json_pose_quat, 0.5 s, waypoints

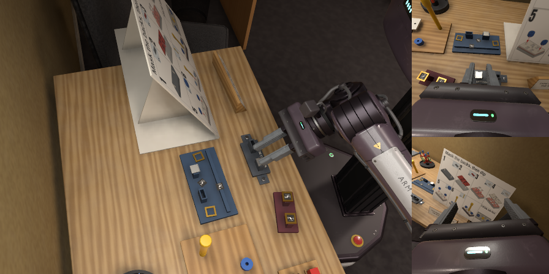R 467 -262 1170, 80 44 -41, 58 -73 36, 110. L 422 151 928, 75 14 -65, 18 -98 0, 26. Base. Camera 626 519 1607, -10 -52 -85, -99 9 7
{"right": {"position": [0.467, -0.262, 1.170], "rotation": [0.024, -0.754, -0.368, -0.544], "gripper": 0.110}, "left": {"position": [0.422, 0.151, 0.928], "rotation": [0.038, -0.904, -0.082, -0.418], "gripper": 0.026}, "base": [0.000, 0.000, 0.000]}

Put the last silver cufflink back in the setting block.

{"right": {"position": [0.468, -0.262, 1.169]}, "left": {"position": [0.543, 0.159, 0.938], "rotation": [0.041, -0.901, -0.094, -0.421], "gripper": 0.023}}
